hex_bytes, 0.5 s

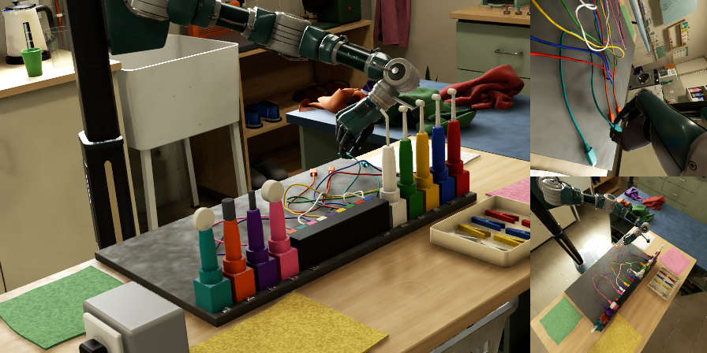R 145 643 1897, -27 89 36, -84 -4 -54, 4, tips 15 33 124, 16 58 125, 7 45 64, -10 41 57, -21 41 52. Base. Camera 710, -3 34 94, 100 8 0

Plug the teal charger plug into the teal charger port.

767C1572466A8DB3F8FFF80080080080080080080080080080080E7F47FA8107F2800800800
